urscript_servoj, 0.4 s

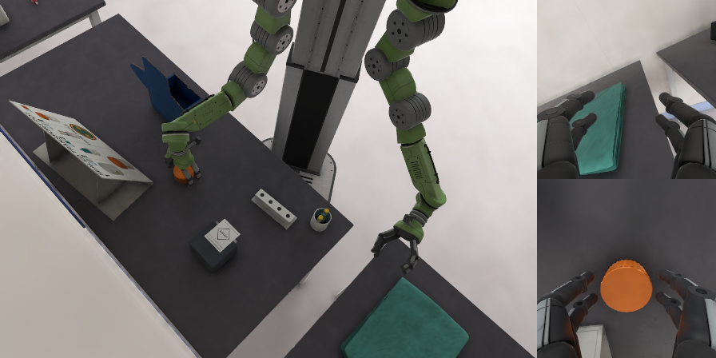R joints 32 -7 25 75 143 114 49, 401 -396 30, 0 0 -100, 49 87 0, 88, tips 18 -52 147, 18 52 147, -18 52 147, -18 -52 147. L joints 45 -11 63 4 113 -77 -38, 558 358 122, 90 -38 -22, -44 -78 -45, 89, tips 18 53 146, 18 -52 147, -18 -52 147, -18 52 147. Torso joints 829. Base. Camera 1041 -38 1372, -46 -3 -89, -24 97 9
servoj([0.5583, -0.1156, 0.4418, 1.3019, 2.4892, 1.9897, 0.8639]) # right
rq_move(77) # right
set_thumb([0.018, -0.052, 0.147]) # right
set_index([0.018, 0.052, 0.147]) # right
set_middle([-0.018, 0.052, 0.147]) # right
set_ring([-0.018, -0.052, 0.147]) # right
servoj([0.7941, -0.1873, 1.1037, 0.0650, 1.9741, -1.3426, -0.6598]) # left
rq_move(74) # left
set_thumb([0.018, 0.053, 0.146]) # left
set_index([0.018, -0.052, 0.147]) # left
set_middle([-0.018, -0.052, 0.147]) # left
set_ring([-0.018, 0.052, 0.147]) # left
set_torso([0.829])
set_base([0.000, 0.000, 0.0000])

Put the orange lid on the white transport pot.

servoj([0.5584, -0.1170, 0.4414, 1.3036, 2.4901, 1.9877, 0.8648]) # right
rq_move(99) # right
set_thumb([0.018, -0.045, 0.147]) # right
set_index([0.018, 0.048, 0.147]) # right
set_middle([-0.018, 0.048, 0.147]) # right
set_ring([-0.018, -0.047, 0.147]) # right
set_thumb([0.018, 0.054, 0.147]) # left
set_index([0.018, -0.053, 0.147]) # left
set_middle([-0.018, -0.053, 0.147]) # left
set_ring([-0.018, 0.053, 0.147]) # left
set_base([0.000, 0.000, 0.0001])
